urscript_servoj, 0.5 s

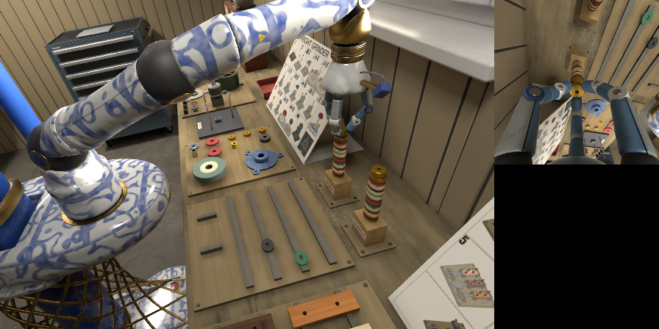R joints 29 63 67 42 -55 96 -155, 662 -99 185, -1 0 -100, -96 26 1, 19, tips 0 -17 146, 16 9 146, -16 9 146. Torso joints 518. Base. Camera 393 -598 532, 8 79 -61, 97 -21 -14
servoj([0.5129, 1.0967, 1.1696, 0.7386, -0.9621, 1.6805, -2.7136])
rq_move(220)
set_thumb([0.000, -0.017, 0.146])
set_index([0.016, 0.009, 0.146])
set_middle([-0.016, 0.009, 0.146])
set_torso([0.518])
set_base([0.000, 0.000, 0.0000])

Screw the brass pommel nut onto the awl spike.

servoj([0.4982, 1.0562, 1.0460, 0.7452, -0.8453, 1.6428, -1.7888])
rq_move(248)
set_thumb([0.000, -0.008, 0.142])
set_index([0.004, 0.003, 0.140])
set_middle([-0.005, 0.002, 0.140])
